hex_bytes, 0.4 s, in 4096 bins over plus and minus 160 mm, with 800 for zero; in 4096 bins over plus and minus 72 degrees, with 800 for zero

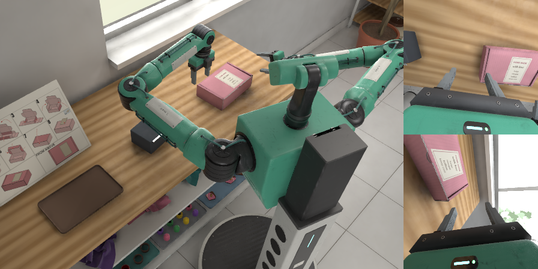R 332 1138 1495, -65 41 64, -30 -91 28, 70. L 53 1116 1347, 0 100 0, 69 0 72, 70. Base. Camera 1293, 4 74 67, 100 -5 0

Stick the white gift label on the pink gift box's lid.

done
